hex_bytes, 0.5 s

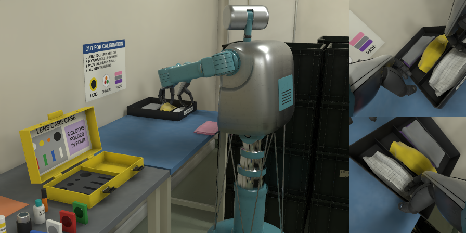R 92 575 2462, 51 83 -22, -76 55 34, 36, tips 15 22 124, 21 73 126, 4 73 125. L -38 530 2309, 5 100 7, 82 0 -58, 30, tips 15 -25 124, 21 -69 125, 4 -70 125. Base. Camera 1462, 0 26 97, 100 -1 0

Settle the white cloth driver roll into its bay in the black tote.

7958107246B28017FEA6E8027FF8007FF7F38008017F27FF800800800800800800B0A800800800800800800800800800800800800
